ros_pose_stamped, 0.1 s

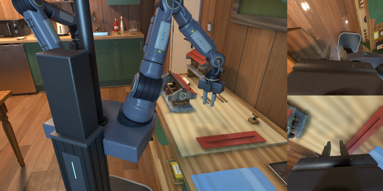R 268 -450 150, 0 0 -100, -36 -93 0, 28. L 316 327 283, 0 0 -100, 0 -100 0, 29. Base. Camera -627 -457 610, 83 33 -44, 36 -93 -1
right_pose: {position: {x: 0.2682, y: -0.4500, z: 0.1498}, orientation: {x: -0.983, y: 0.182, z: -0.001, w: 0.000}}
right_gripper: {position: 0.0281}
left_pose: {position: {x: 0.3163, y: 0.3269, z: 0.2829}, orientation: {x: 1.000, y: -0.001, z: 0.001, w: 0.000}}
left_gripper: {position: 0.0290}
base: {forward: 0.0000, left: 0.0000, turn_left: 0.000}

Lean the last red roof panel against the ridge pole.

right_pose: {position: {x: 0.2334, y: -0.4591, z: 0.1353}, orientation: {x: -0.965, y: 0.263, z: 0.000, w: 0.000}}
left_pose: {position: {x: 0.3164, y: 0.3269, z: 0.2830}, orientation: {x: 1.000, y: -0.001, z: 0.001, w: 0.000}}
base: {forward: -0.0001, left: 0.0001, turn_left: -0.001}
